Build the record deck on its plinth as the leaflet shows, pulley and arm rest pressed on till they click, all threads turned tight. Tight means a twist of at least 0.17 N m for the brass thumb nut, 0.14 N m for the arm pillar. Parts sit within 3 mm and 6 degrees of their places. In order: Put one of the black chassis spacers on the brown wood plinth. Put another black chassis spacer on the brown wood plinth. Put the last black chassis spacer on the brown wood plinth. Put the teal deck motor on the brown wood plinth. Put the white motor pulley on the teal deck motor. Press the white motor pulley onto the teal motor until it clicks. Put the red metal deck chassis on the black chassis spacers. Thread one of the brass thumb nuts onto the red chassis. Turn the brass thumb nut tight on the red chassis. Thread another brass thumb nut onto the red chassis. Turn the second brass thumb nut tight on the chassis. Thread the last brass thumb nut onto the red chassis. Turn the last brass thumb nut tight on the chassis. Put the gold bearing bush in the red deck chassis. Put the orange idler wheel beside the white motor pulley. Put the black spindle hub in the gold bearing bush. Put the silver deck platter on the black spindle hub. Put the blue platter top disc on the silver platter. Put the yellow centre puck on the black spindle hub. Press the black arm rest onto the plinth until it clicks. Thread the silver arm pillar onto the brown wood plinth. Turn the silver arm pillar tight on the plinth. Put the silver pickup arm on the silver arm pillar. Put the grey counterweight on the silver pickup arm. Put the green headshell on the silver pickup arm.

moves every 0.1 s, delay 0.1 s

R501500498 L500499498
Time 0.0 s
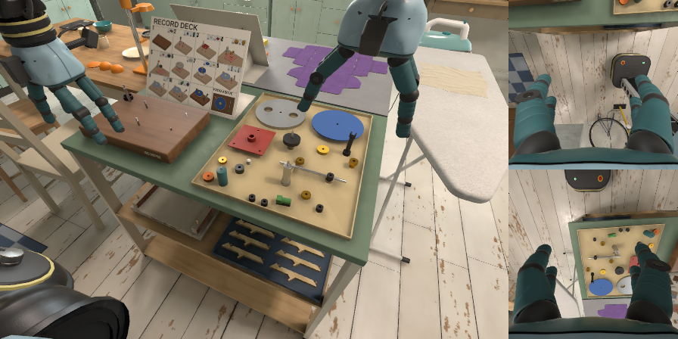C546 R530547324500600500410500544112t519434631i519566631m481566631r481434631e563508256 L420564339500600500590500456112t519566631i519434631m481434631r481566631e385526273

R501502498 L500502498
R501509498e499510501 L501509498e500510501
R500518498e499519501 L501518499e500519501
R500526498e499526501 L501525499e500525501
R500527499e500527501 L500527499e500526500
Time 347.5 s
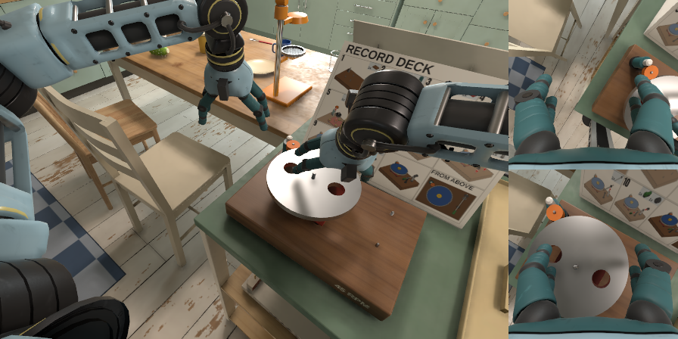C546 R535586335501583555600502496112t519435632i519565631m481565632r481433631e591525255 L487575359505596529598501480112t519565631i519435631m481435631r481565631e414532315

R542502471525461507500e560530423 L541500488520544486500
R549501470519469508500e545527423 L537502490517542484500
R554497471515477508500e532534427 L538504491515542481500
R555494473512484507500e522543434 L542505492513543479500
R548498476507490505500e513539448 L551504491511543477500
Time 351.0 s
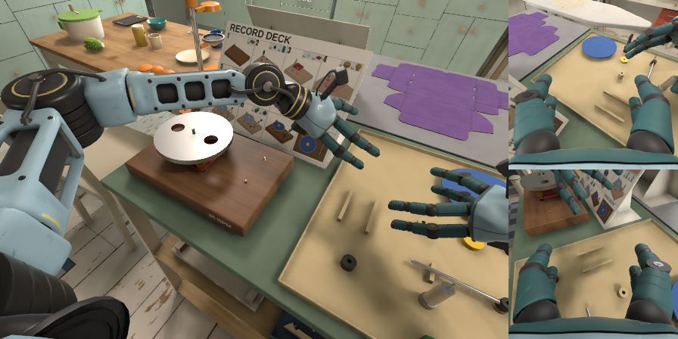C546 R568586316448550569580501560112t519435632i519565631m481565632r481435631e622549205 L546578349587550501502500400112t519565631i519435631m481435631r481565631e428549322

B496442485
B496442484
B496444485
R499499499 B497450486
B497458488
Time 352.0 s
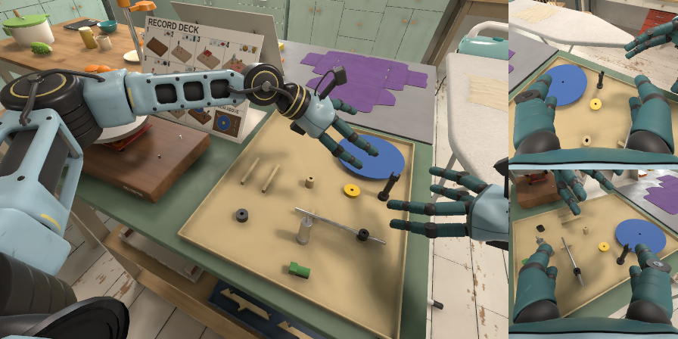C546 R567586317447550569580501560112t519435632i519565631m481565632r481435631e619549207 L545578350586550502502500400112t519565631i519435631m481435631r481565631e424550324

hold
hold
hold
hold
hold
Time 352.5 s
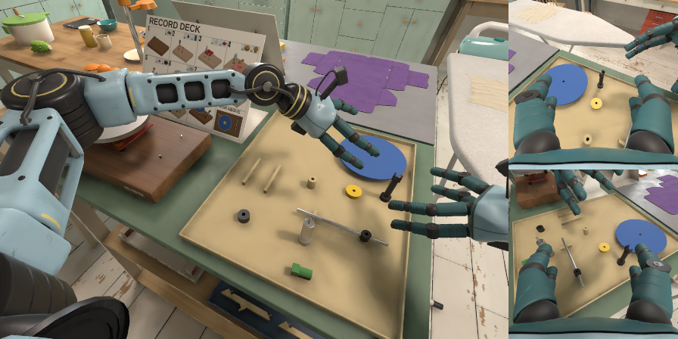C546 R567586316448550569580501560112t519435632i519565631m481565632r481435631e620549206 L546578349586550502502500400112t519565631i519435631m481435631r481565631e425549324

R503499509 L502506508
R509499520 L507514518
R517501538 L514528533
R522504553 L519539545
R524505564 L521544551
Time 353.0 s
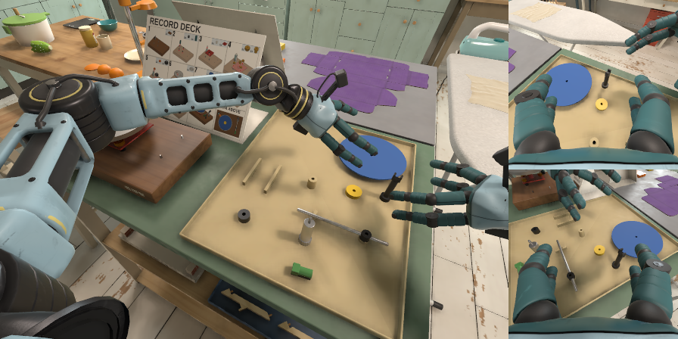C546 R571586323447550569580501560112t519435632i519565631m481565632r481435631e620549212 L548583356586550501501500400112t519565631i519435631m481435631r481565631e430553325

R524506568e485512561 L521543551
R525506567501501499500 L516538539
R526509562 L510530526
R524519548 L504519512
R519530532 L501508505
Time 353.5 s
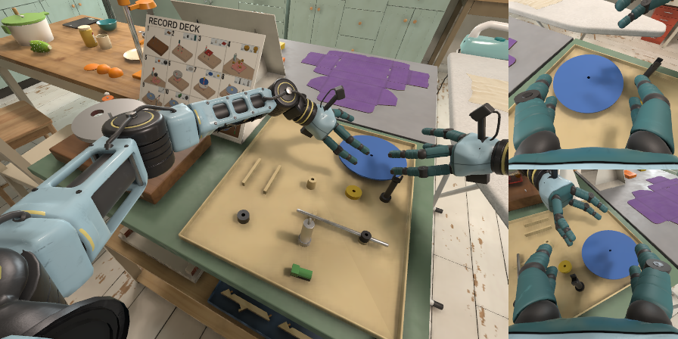C546 R580589350447550568579501561112t519435632i519565631m481565632r481435631e612555238 L556600374587550500501499400112t519565631i519435631m481435631r481565631e450566325

R512535515
R507533505
R503521500
L499499498
hold
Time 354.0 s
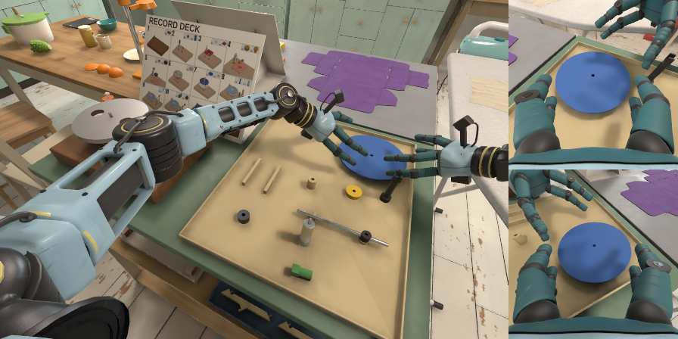C546 R587603361447550569580501561112t519435632i519565631m481565632r481435631e604564248 L557603377587550502502500400112t519565631i519435631m481435631r481565631e452567324

hold
hold
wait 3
L498499499
hold
hold
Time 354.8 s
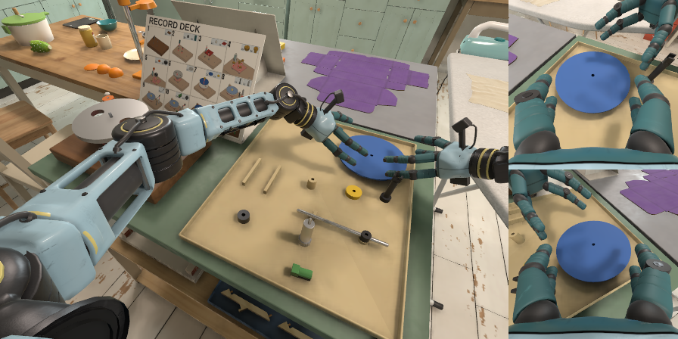C546 R587604362448550569580500560112t519435632i519565631m481565632r481435631e605564248 L557604377587550502502500400112t519565631i519435631m481435631r481565631e452567324

hold
R499508499 L500508498
R499516499 L500516498
R498520500 L501520499
R498518501 L502518499
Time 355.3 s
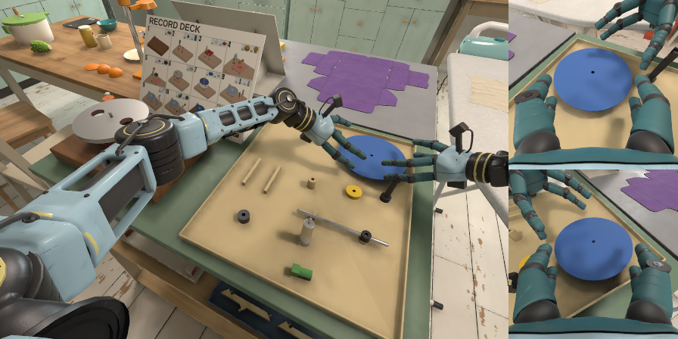C546 R587606362448550569580500560112t519435632i519565631m481565632r481435631e604566249 L557606377587550502502500400112t519565631i519435631m481435631r481565631e453569324

R498516501 L502516499
R497513501 L503513498
R497508501 L502508498
hold
R498500500 L501500499
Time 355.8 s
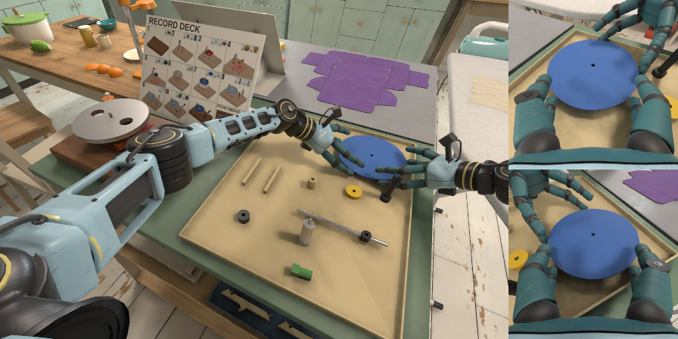C546 R587614363448550569580501560112t519435632i519565631m481565632r481435631e601570250 L558614377587550502502500400112t519565631i519435631m481435631r481565631e456573323

hold
R497499500 L502498498
R497499501 L502498499
R497499502 L502499499
R497499501 L502499499
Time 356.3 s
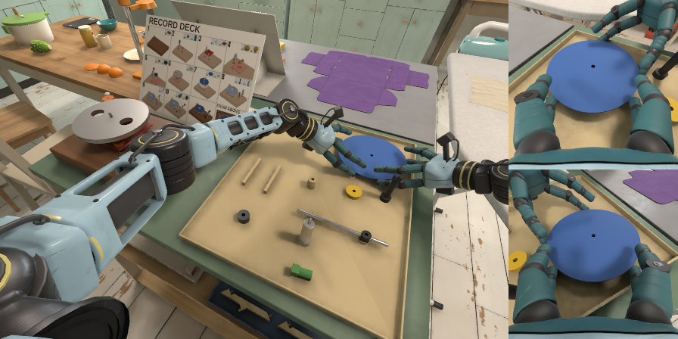C546 R586614364448550569580500560112t519435632i519565631m481565631r481435631e600570251 L559614377586550502502500400112t519565631i519435631m481435631r481565631e457573322

Rm500499500
hold
R499498499 Lm500502501
hold
Rm500497501
Rt499504500i500496500m500498501r500504500 Lt500497500i500502500r500498500
Rt499506502i500490503m500488504r500510503 Lt500494502i500510503m500511504r500490503
Rm500489504 Lt500494502
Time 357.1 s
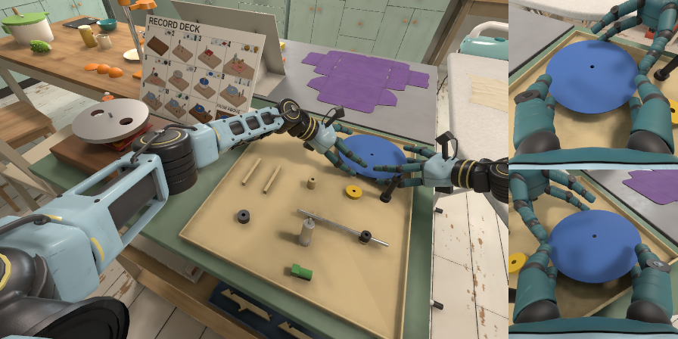C546 R586614364448550569580500560112t519436632i519565631m481567630r481435631e600570252 L560614377586550502502500400112t519564631i519435631m481433631r481565631e458572322

Rt500504501i500492502m500488503r500509502 Lt500495501i500509502m500512503r500490502
Rm500488503r500508502 L500499497i500505501r500492502
Lr500492502
Rm500489503
Lt500504498i500493497m500504500r500501499
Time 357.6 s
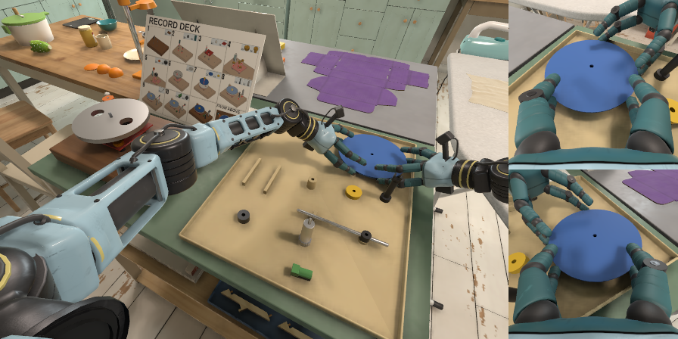C546 R586614364448550569580500560096t518442633i519554634m481565631r481440632e600570252 L559614377586550502502500400096t519557633i519446634m481435631r481560632e458572322

hold
Lm500505501r500501499
Li500497499m500507502
Lt500501500m500508502
Lm500509502
hold
Lm500509503
R498497499 L500497497m500510503
R498494499 L500494497
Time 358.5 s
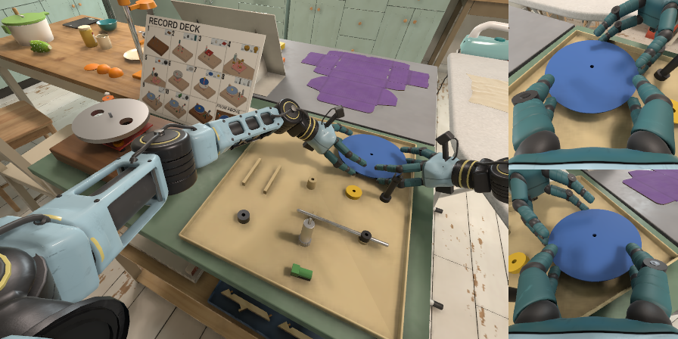C546 R586614364448550569580500560095t518442633i519554634m481564631r481440632e600570252 L559614377586550502502500400108t519562631i519439631m481435629r481563631e458572322

R498491499 L500490497m500511503
R497489499 L500489497m500511504r500498500
R497491499 L500491497
Lm500512504
Lr500498501
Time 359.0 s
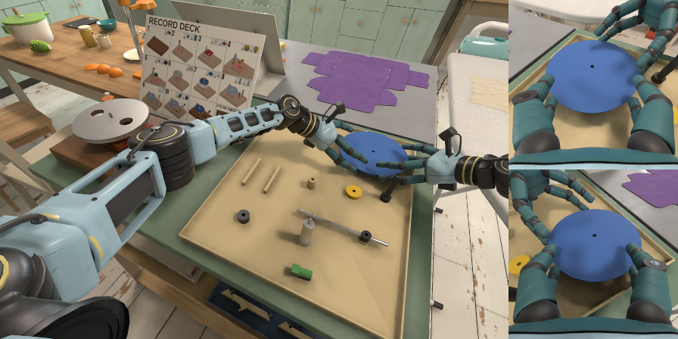C546 R586611364448550569580500560095t518442633i519554634m481564631r481440632e601568251 L559611377586550502503500400108t519562631i519438631m481436630r481563630e457571323

Lr500498501
Lm500513503
R497497499 L500497496500501499500r500497501
R496488499e500492502 L499488496
R494476498 L498476495m500513503
R489462496 L492462493
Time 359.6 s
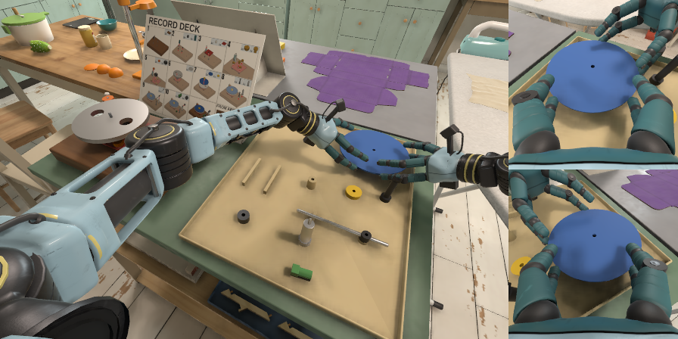C546 R586608364448550569580500560095t518442633i519554634m481564631r481439632e601567251 L559608377587550502503500400108t519562631i519438631m481437631r481562631e456571323

R483453493 L486453490
R479446491 L482446488m500514503e473474507
R477444490 L481444488r500497501e475472505
R477445490 L480445488r500496502e475472502
R474448490501499500500 L478448487
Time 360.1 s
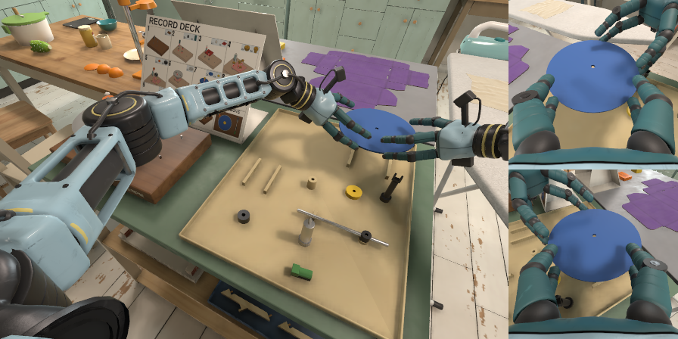C546 R580589361449551569580500560095t518442633i519554634m481564631r481439632e607555246 L553589374587550503503501400108t519562631i519438631m481438631r481562631e444560326

R465461485500497500500 L467461481499500500500
R454476480500496500500e503479491 L456476474499498500500
R445496476500496501500e502483493 L447495470499498499500
R443510475e501488495 L445510469499498499500
R450516478500497501500e499493499 L453516473m500514504
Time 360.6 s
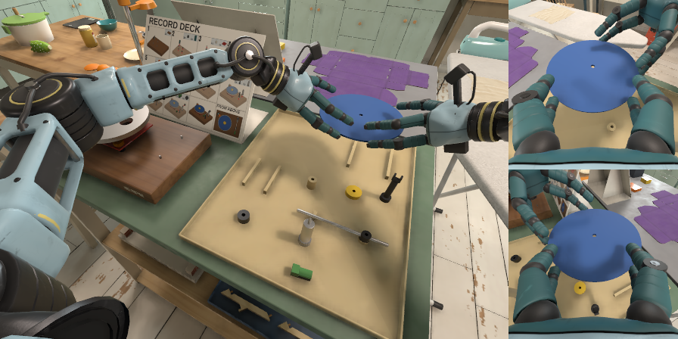C546 R561575352446551567578499563095t518442633i519554634m481564631r481439632e610544241 L534575365587550506507500400108t519562631i519438631m481438631r481562631e424552323

R462514483 L465514479499500500500
R478508490 L481509487r500496501
R489504495
hold
hold
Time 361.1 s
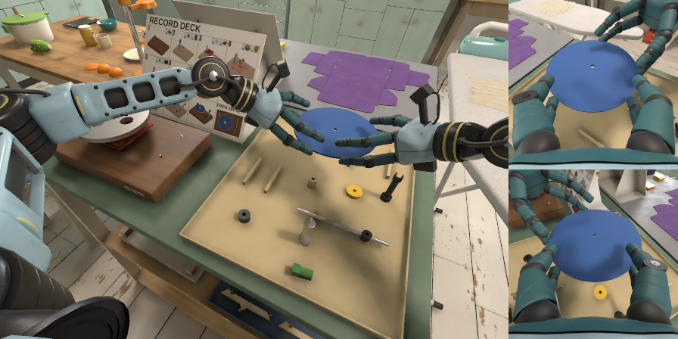C546 R550579347445551566577500564095t518442633i519554634m481564631r481439632e610540240 L522579359587550507508500400108t519562631i519438631m481438631r481561632e409553316

L502499497500501500500m500515503r500496500
hold
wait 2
L502499497m500515503r500497501 B500500501
B500504509
B501511524
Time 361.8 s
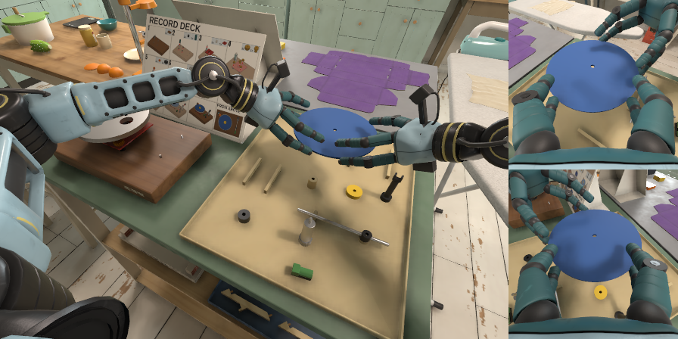C546 R549579347445551566577500564095t518442633i519554634m481564631r481439632e610540240 L522579359586550507508500400108t519562631i519438631m481438631r481561631e409553315

Lm500515503 B501518541
B501523554
B501526562
Lm500515503 B501528566
B501528564
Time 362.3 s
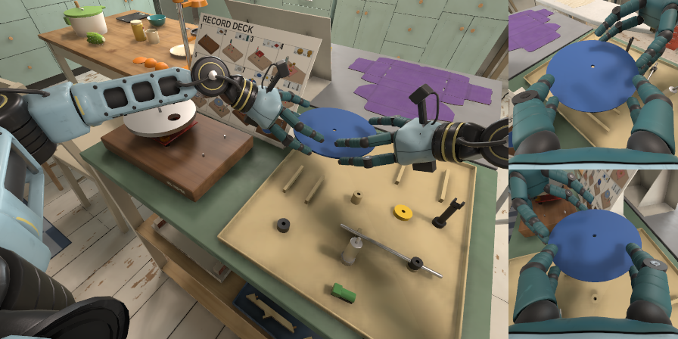C546 R549580347445551566577500564095t518442633i519554634m481564631r481439632e610540240 L522579359586550507508500400108t519562631i519438631m481438631r481561631e408553315

B500525557
Lr500497502 B500519546
R500499498 B501513531
B501506515
Lr500497501 B501504511
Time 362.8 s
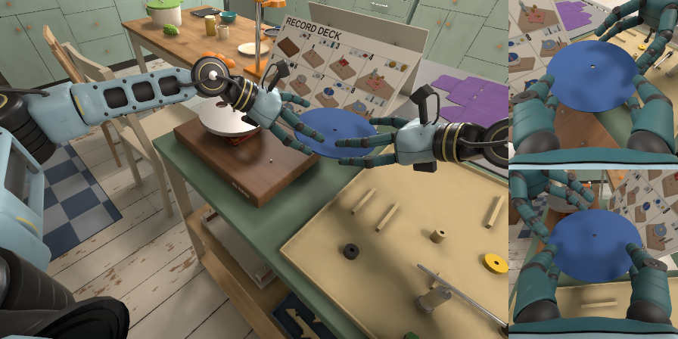C546 R550579346445551566577500564095t518442633i519554634m481564631r481439632e611540240 L523579358587550507508500400108t519562631i519438631m481438631r481562631e410553315

B504507521
B507514538
B508520553
B509523562
B510525566
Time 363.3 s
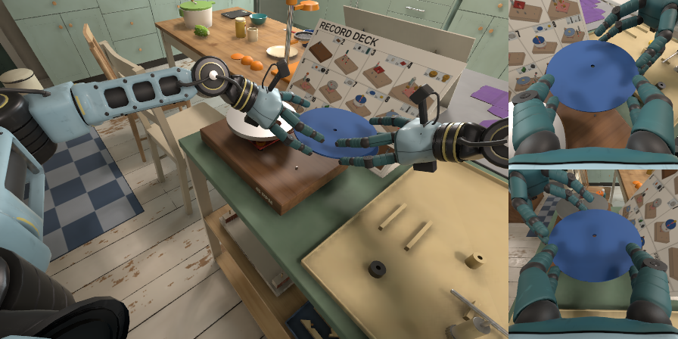C546 R549580347444550566577500564095t518442633i519554634m481564631r481439632e608540241 L522579359586550507508500400108t519562631i519438631m481439631r481562631e407553316

B510524565
B509522559
B508518548
Lr500497500 B506512534
Lm500515504 B503506517
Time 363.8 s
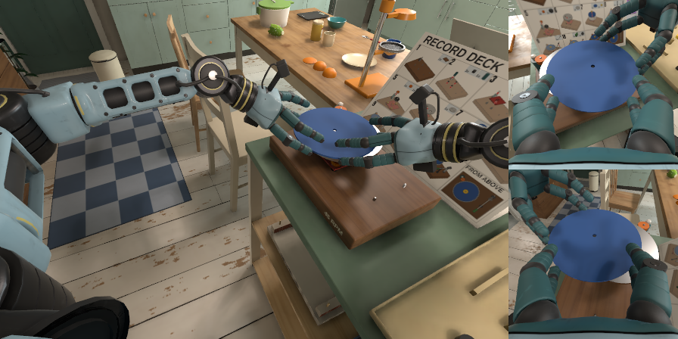C546 R550580347445551566577500564095t518442633i519554634m481564631r481439632e610540240 L522579358586550507508500400108t519562631i519438631m481439631r481562631e409553315

hold
hold
hold
hold
hold
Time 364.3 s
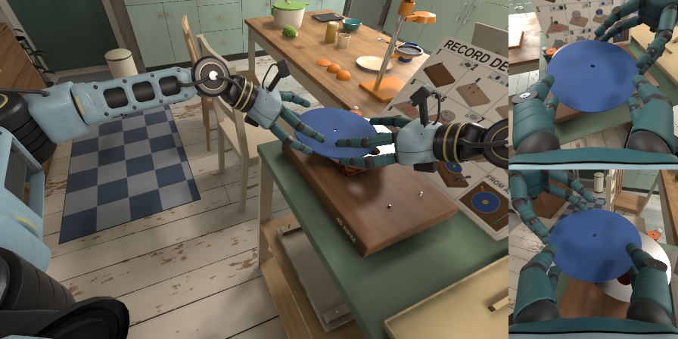C546 R550579347445551566577500564095t518442633i519554634m481564631r481439632e610540240 L522579359586550507508500400108t519562631i519438631m481438631r481561631e408553316

hold
hold
R510500504 L514500501m500516503
R523501509 L527500506
R536502514 L540502512r500498501
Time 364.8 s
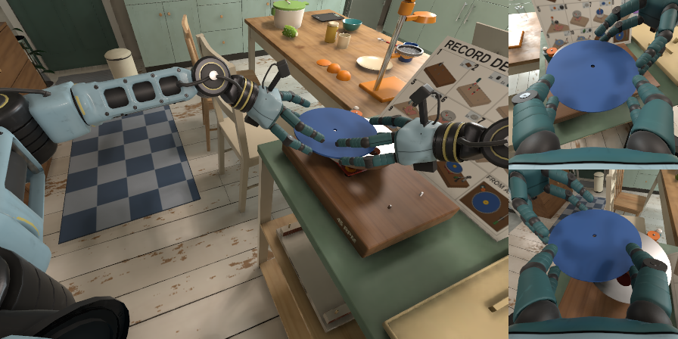C546 R550579347445551566577500564095t518442633i519554634m481564631r481439632e610541240 L522579359586550507508500400108t519562631i519438631m481438631r481561631e410553316

R541503516 L545502513
R534505513 L538505510m500515503
R522508509 L527507505
R509506504 L514505501
Lr500497501
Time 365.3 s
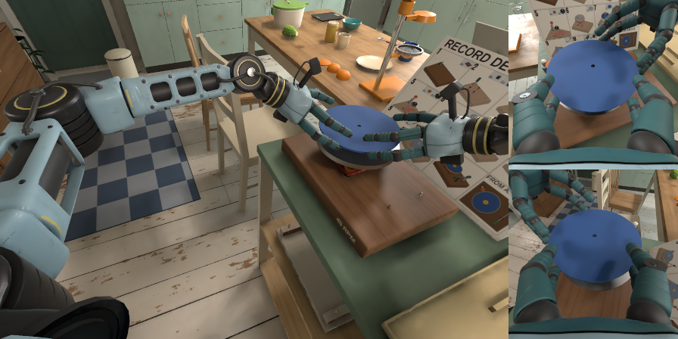C546 R566582353444551566577500564095t518442633i519554634m481564631r481439632e610549241 L538581365586550506508499400108t519562631i519438631m481439631r481562631e424554323

hold
R498500500 L502500497m500514503
hold
L502501497
R497504500 L502504496
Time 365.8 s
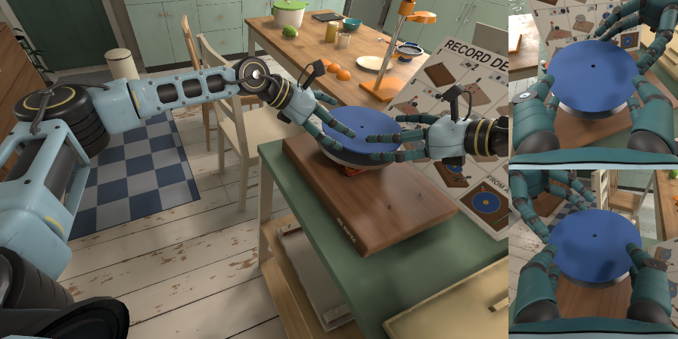C546 R567582354445551566577500564095t518442633i519554634m481564631r481440632e610550241 L540582366586550507508500400108t519562631i519438631m481439631r481562631e425555323

R497509500 L501508496
R497510500 L501510496
R497509500 L501509497
R497508500 L502508497
R497507500 L502507497m500513503
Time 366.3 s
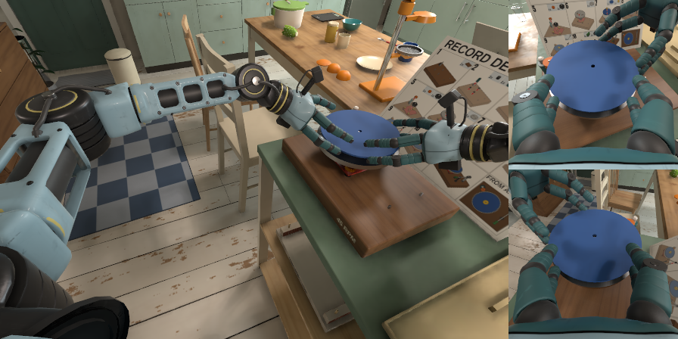C546 R567586354445551566577500564095t518442633i519554634m481564631r481440632e610551242 L539586366586550507508500400108t519562631i519438631m481439631r481561631e425556323

R498505500
L502502496
hold
Lr500498501
hold
